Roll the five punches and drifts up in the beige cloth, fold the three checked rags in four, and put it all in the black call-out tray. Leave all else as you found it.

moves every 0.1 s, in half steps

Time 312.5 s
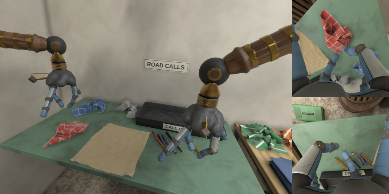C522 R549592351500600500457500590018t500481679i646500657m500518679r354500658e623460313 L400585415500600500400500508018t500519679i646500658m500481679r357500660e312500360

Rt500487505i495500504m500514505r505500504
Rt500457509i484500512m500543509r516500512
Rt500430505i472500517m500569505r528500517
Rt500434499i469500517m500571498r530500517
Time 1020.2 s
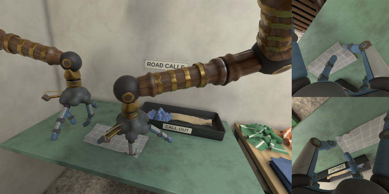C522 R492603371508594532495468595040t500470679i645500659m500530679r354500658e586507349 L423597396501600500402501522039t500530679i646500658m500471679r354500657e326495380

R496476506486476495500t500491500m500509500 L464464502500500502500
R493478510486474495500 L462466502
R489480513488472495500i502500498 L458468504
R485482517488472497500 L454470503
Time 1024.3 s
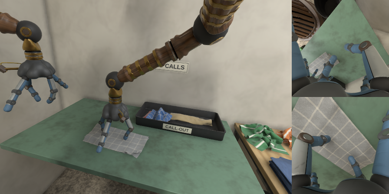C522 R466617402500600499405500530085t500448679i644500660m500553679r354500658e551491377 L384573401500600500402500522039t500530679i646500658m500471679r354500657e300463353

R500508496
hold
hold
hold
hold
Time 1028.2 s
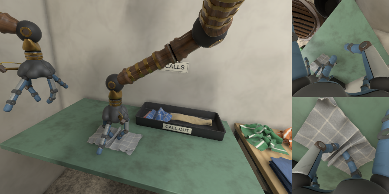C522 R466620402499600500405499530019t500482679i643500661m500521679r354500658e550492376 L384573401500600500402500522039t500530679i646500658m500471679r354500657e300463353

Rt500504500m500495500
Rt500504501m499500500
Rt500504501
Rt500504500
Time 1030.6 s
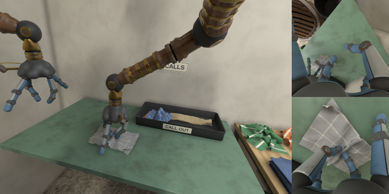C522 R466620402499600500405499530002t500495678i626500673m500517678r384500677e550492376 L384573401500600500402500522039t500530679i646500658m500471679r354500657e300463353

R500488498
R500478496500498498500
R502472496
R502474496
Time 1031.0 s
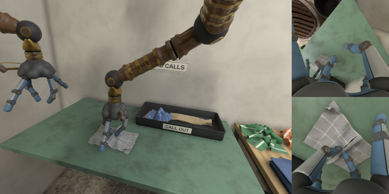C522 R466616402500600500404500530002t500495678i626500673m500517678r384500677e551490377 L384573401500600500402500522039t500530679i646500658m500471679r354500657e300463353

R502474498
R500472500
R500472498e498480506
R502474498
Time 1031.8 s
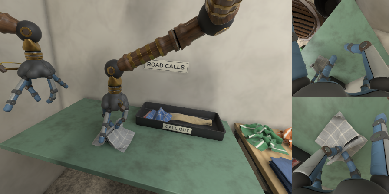C522 R466604402500600500404500530002t500495678i626500673m500517678r384500677e554482378 L384573401500600500402500522039t500530679i646500658m500471679r354500657e300463353

R500472498
R500472498
R502474498e498482504
R502474498
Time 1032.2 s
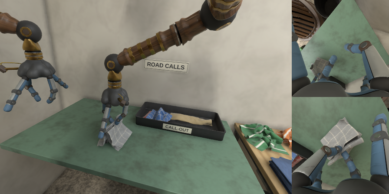C522 R466598402500600500404500530002t500495678i626500673m500517678r384500677e555479378 L384573401500600500402500522039t500530679i646500658m500471679r354500657e300463353

R500472498
R502472498
R502474498
R502474498
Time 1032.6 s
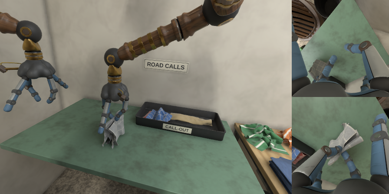C522 R466593402500600500404500530002t500495678i626500673m500517678r384500677e556475378 L384573401500600500402500522039t500530679i646500658m500471679r354500657e300463353

R504472498
R504472498
R504474498500498500500e500482502
R504474500e500482502
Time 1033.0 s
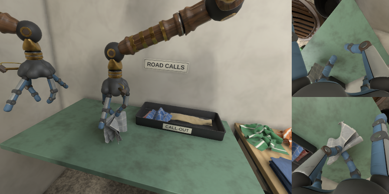C522 R467587403500600500404500529002t500495678i626500673m500517678r384500677e557471378 L384573401500600500402500522039t500530679i646500658m500471679r354500657e300463353

R502472500e504484500
R504472500e504482500
R506474500
R506474500
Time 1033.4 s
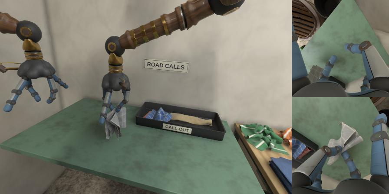C522 R468581403500600500404500529002t500495678i626500673m500517678r384500677e559467378 L384573401500600500402500522039t500530679i646500658m500471679r354500657e300463353

R506476500500498500500
R504482500
R502490498
hold
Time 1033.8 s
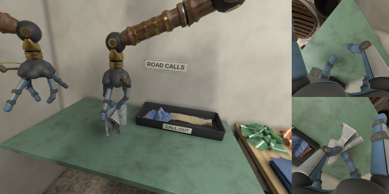C522 R468578404500600500404500528002t500495678i626500673m500517678r384500677e560465377 L384573401500600500402500522039t500530679i646500658m500471679r354500657e300463353

hold
hold
hold
hold
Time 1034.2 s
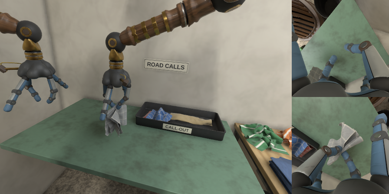C522 R468578404500600500404500528002t500495678i626500673m500517678r384500677e560465377 L384573401500600500402500522039t500530679i646500658m500471679r354500657e300463353

hold
hold
hold
hold
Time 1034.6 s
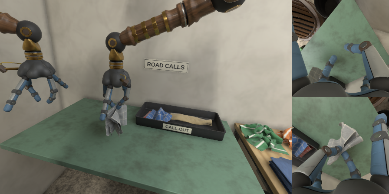C522 R468578404500600500404500528002t500495678i626500673m500517678r384500677e560465377 L384573401500600500402500522039t500530679i646500658m500471679r354500657e300463353

hold
hold
Ri503500498
hold
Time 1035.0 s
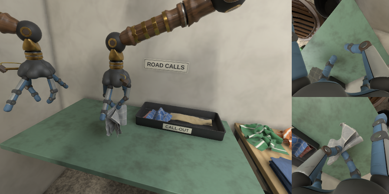C522 R468578404500600500404500528002t500495678i626500673m500517678r384500677e560465377 L384573401500600500402500522039t500530679i646500658m500471679r354500657e300463353

hold
hold
hold
hold
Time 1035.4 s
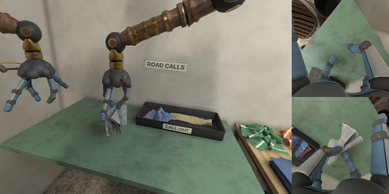C522 R468578404500600500404500528002t500495678i626500673m500517678r384500677e560465377 L384573401500600500402500522039t500530679i646500658m500471679r354500657e300463353

hold
hold
hold
hold
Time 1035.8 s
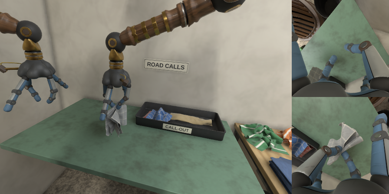C522 R468578404500600500404500528002t500495678i626500673m500517678r384500677e560465377 L384573401500600500402500522039t500530679i646500658m500471679r354500657e300463353

R510496497502496500500
R522496495502488500500
R536496496500482500500
R546496495500476500500e533486486
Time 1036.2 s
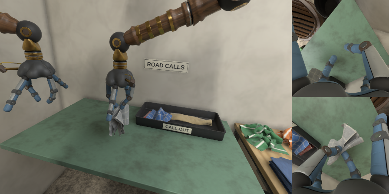C522 R474578403500600500402500518002t500495678i626500673m499517678r384500677e564464376 L384573401500600500402500522039t500530679i646500658m500471679r354500657e300463353

R552494495500474500500
R552494495500474500500
R554498493500474500500
R556498493500474500500e539484478
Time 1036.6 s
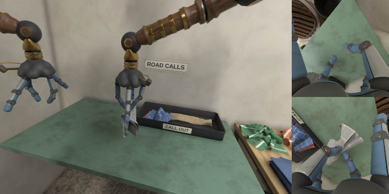C522 R485577402500600500400500497002t500495678i626500673m499517678r384500677e573461371 L384573401500600500402500522039t500530679i646500658m500471679r354500657e300463353

R556498495500474500500
R556498495500474500500
R554500493500476500500
R552498495500476500500
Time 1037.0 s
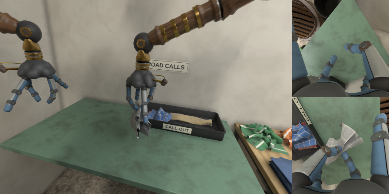C522 R497577402500600501403500478002t500495678i626500673m499517678r384500677e582458366 L384573401500600500402500522039t500530679i646500658m500471679r354500657e300463353

R550498495500474498500e525486481
R550498495500474498500e527484480
R552500495500474500500e527488478
R554502495500474500500e529488476
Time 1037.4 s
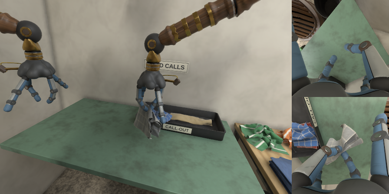C522 R509577401500600501409500458002t500495678i626500673m498517678r384500677e588455360 L384573401500600500402500522039t500530679i646500658m500471679r354500657e300463353

R558500495500474500500
R556498495500474500500
R554502495500474500500
R554502495500474500500
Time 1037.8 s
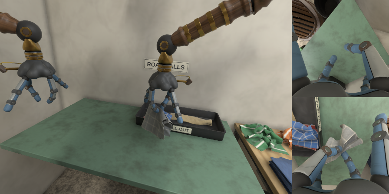C522 R521578401500600500420500440002t500495678i626500673m498517678r384500677e596453354 L384573401500600500402500522039t500530679i646500658m500471679r354500657e300463353

R554502495500474500500e521488477
R552502497500474500500
R552500497500474498500m502486493
R552502497500476498500
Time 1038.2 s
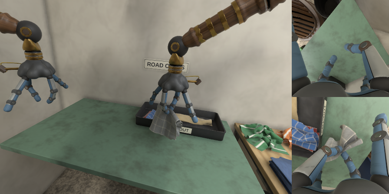C522 R532578400500600500433500425002t500495678i626500673m497517678r384500677e601450348 L384573401500600500402500522039t500530679i646500658m500471679r354500657e300463353

R554504497500478500500
R556504495500478500500e524496471
R556504495502478500500e517494477
R554506497502478500500e517496477
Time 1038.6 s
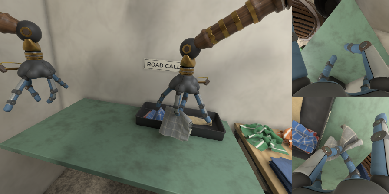C522 R544579400500600501447501415002t500495678i626500673m497516678r384500677e606449342 L384573401500600500402500522039t500530679i646500658m500471679r354500657e300463353

R554508497500478500500
R556508497500476500500
R550508501500474500500
R544512504500476500500
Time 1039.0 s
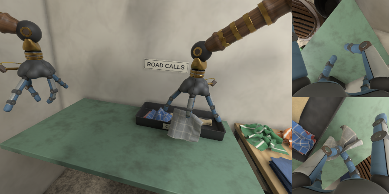C522 R556582401500600500464500407002t500495678i627500673m497516678r384500677e610449336 L384573401500600500402500522039t500530679i646500658m500471679r354500657e300463353

R539516510498480500500
R537520516496486500500e495520510
R533526524494492502500e489526519
R526530528494496502500
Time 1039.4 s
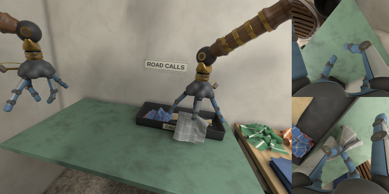C522 R563586404499600497473497404002t500495678i627500673m496516678r384500677e610453337 L384573401500600500402500522039t500530679i646500658m500471679r354500657e300463353

R519526523494498502500
R511516517
R506508506
hold
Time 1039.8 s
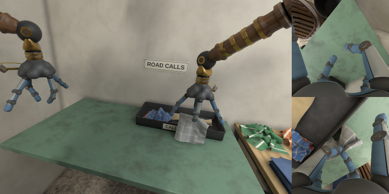C522 R565591408498600494474494404002t500495678i627500673m496516678r384500677e609459339 L384573401500600500402500522039t500530679i646500658m500471679r354500657e300463353

R500498498500498500500
hold
hold
hold
hold
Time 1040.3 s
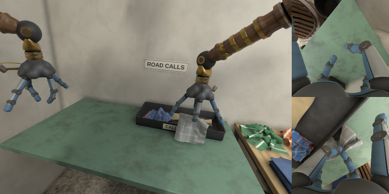C522 R565591408498600494475493403002t500495678i627500673m496516678r384500677e609459339 L384573401500600500402500522039t500530679i646500658m500471679r354500657e300463353

hold
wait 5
R502502500
R502506504
R503510510
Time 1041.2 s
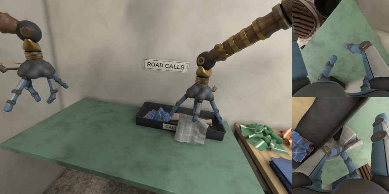C522 R566592409498600494475493403002t500495678i627500673m496516678r384500677e608460340 L384573401500600500402500522039t500530679i646500658m500471679r354500657e300463353

R505512516498500500500
R505514516
R505514516498500500500
R505514516
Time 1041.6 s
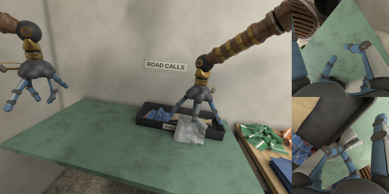C522 R567595414498600492475491404002t500495678i627500673m496516678r384500677e606464342 L384573401500600500402500522039t500530679i646500658m500471679r354500657e300463353

R505514516e483518521
R505512516500500500500
R507510518
R505512518498500500500
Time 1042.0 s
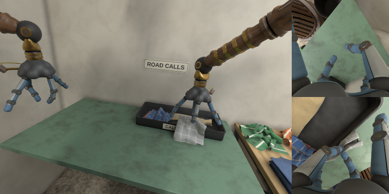C522 R568598418498600491475491404002t500495678i627500673m496516678r384500677e604467345 L384573401500600500402500522039t500530679i646500658m500471679r354500657e300463353

R505510518
R507510518
R507508518
R505508520
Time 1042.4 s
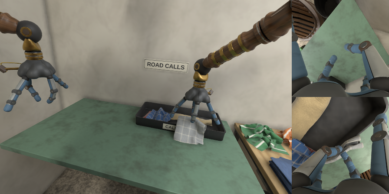C522 R569600423498599490475490404002t500495678i627500673m496516678r384500677e601471348 L384573401500600500402500522039t500530679i646500658m500471679r354500657e300463353

R507508520
R509508521e483514515
R507506518e483516517
R505506520e481516517
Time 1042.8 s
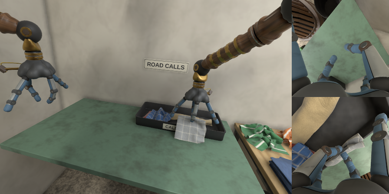C522 R570602427498599490475490404002t500495678i627500673m496516678r384500677e598474351 L384573401500600500402500522039t500530679i646500658m500471679r354500657e300463353

R507504520e481520517
R509504521502500500500e483516513
R507504520
R507504520
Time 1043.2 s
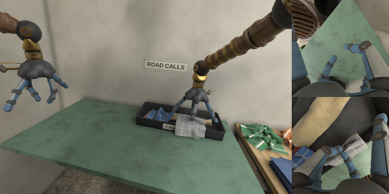C522 R571604433498600490475490404002t500495678i627500673m496516678r384500677e595477353 L384573401500600500402500522039t500530679i646500658m500471679r354500657e300463353

R507504518502500500500
R505502516
R503500510502500498500
R502498504
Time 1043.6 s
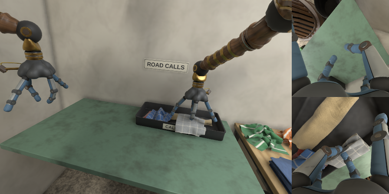C522 R572604436498600491475491404002t500495678i627500673m496516678r384500677e593479355 L384573401500600500402500522039t500530679i646500658m500471679r354500657e300463353

R502498500502500500500
hold
hold
R500498496
